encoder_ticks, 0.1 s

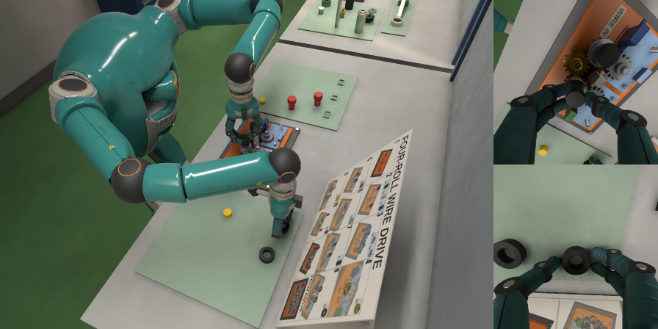R joints 99 53 -69 67 89 -89 -61, 624 -229 17, 1 1 -100, -10 99 0, 41, tips 0 -30 145, 12 28 147, -12 29 146. L joints 117 36 -78 98 -80 88 118, 435 -30 79, -1 0 -100, 85 53 -1, 17, tips 0 19 145, 12 -14 146, -12 -16 146. Torso joints 423. Base. Camera 768 -661 786, -31 57 -76, 91 41 -6
3172,2649,1259,2806,3061,1035,1357,41,0,-30,145,12,28,147,-12,29,146,3382,2460,1166,3158,1139,3047,3395,17,0,19,145,12,-14,146,-12,-16,146,423,0,0,2048

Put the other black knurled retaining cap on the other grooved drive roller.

3175,2651,1260,2807,3061,1033,1357,41,0,-29,145,12,29,147,-12,29,146,3380,2455,1173,3153,1134,3054,3071,2,0,8,142,12,-7,144,-12,-9,144,421,0,0,2048
